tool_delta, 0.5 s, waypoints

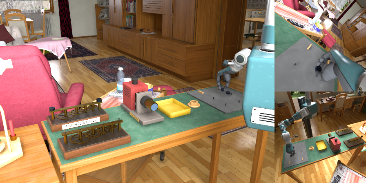R 469 499 1435, -1 100 0, -45 0 89, 17, tips 15 28 125, 24 59 126, 6 62 126, -9 40 59, -21 40 54. Base. Camera 553, 0 34 94, 100 1 0

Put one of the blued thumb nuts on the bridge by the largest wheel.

R519500439501499500486t500510497i499496499m500495499r499502497l500502497 B500500500
